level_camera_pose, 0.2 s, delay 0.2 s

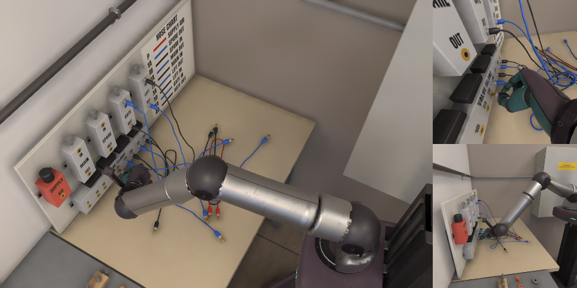R -295 1216 776, -54 70 46, 64 -1 77, 2, tips 17 34 124, 16 58 125, 6 45 63, -10 43 56, -22 42 51. Base. Camera 1280, 0 80 59, 100 0 0
R426804444446570546564499577002t500500500i500500500m500500500r500500500l500500500 B500500500

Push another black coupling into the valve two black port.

R427804443443570543561500579000t503513496i502487495r500500501
